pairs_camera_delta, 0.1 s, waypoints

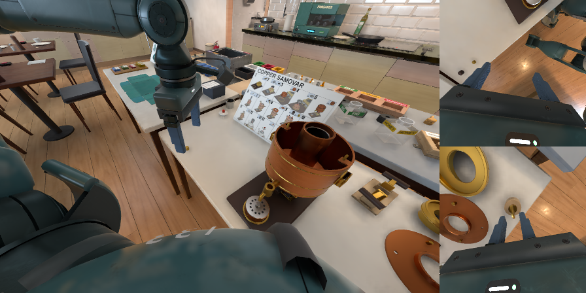R 766 261 314, 0 71 71, 99 8 -9, 28. L -74 -32 351, 0 71 70, -23 68 -70, 90. Base. Head 22 45. Camera 507, 0 -71 -70

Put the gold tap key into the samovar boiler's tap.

R: position x=+0 y=+24 z=+24 | L: position x=+0 y=+0 z=+0 | base forward=+0 left=+0 turn_left=+0.0
